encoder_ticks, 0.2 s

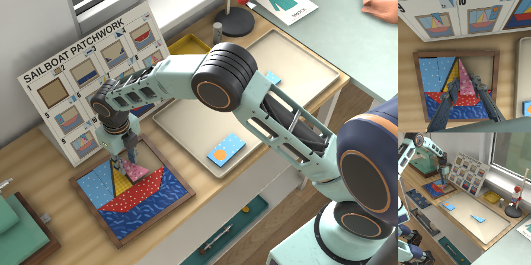R joints -26 53 0 81 0 46 11, 554 256 54, 0 0 -100, 26 -96 0, 33. Torso joints 346. Base. Camera -101 482 1177, 45 -33 -83, -59 -80 -1
1754,2647,2051,2973,2045,2570,2172,33,346,0,0,2048

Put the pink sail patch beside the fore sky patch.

1754,2647,2051,2973,2045,2570,2172,31,346,0,0,2048
